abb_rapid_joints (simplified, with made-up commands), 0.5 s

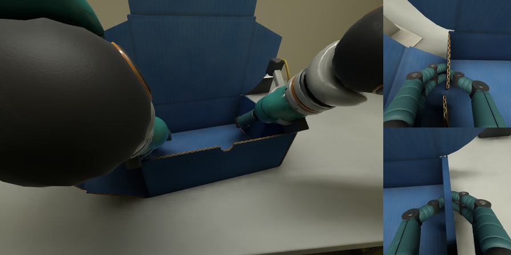R joints 52 61 -64 129 -159 76 -12, 463 -187 853, 66 4 -75, 9 -100 3, 3, tips 0 -10 142, 12 10 144, -12 11 144. L joints 114 21 -125 122 -143 78 61, 436 52 852, 73 6 -68, 9 -100 1, 0, tips 0 7 144, 12 -7 145, -12 -7 147. Torso joints 474. Base. Head -7 35. Camera 193 -11 1044, 82 -11 -57, -13 -99 0
T_ROB_R: MoveAbsJ [52.5,61.4,-63.7,129.5,-158.6,76.3,-12.0], v10, fine, tool0;
T_ROB_R: g_MoveTo 3.1;
T_ROB_R: Set_thumb [0.0,-9.7,142.4];
T_ROB_R: Set_index [11.5,10.3,144.4];
T_ROB_R: Set_middle [-11.5,10.6,143.9];
T_ROB_L: MoveAbsJ [113.5,21.5,-125.0,121.7,-142.7,77.8,61.1], v10, fine, tool0;
T_ROB_L: g_MoveTo 0.0;
T_ROB_L: Set_thumb [0.0,7.1,143.9];
T_ROB_L: Set_index [11.5,-6.9,145.2];
T_ROB_L: Set_middle [-11.5,-6.7,146.9];
Set_torso [474.1];
Set_base [0.0,0.0,0.0];
Set_head [-7.5,34.8];

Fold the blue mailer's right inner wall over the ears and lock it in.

T_ROB_R: MoveAbsJ [52.0,60.5,-64.3,127.6,-159.4,75.0,-12.2], v50, fine, tool0;
T_ROB_R: g_MoveTo 0.0;
T_ROB_R: Set_thumb [0.0,6.6,134.5];
T_ROB_R: Set_index [11.5,-3.6,138.4];
T_ROB_R: Set_middle [-11.5,-3.3,138.2];
T_ROB_L: MoveAbsJ [113.0,20.5,-125.7,121.0,-143.3,78.7,61.6], v40, fine, tool0;
T_ROB_L: Set_thumb [0.0,-14.0,131.6];
T_ROB_L: Set_index [11.5,10.4,137.5];
T_ROB_L: Set_middle [-11.5,14.0,135.7];
Set_torso [471.4];
Set_base [0.1,0.0,0.0];
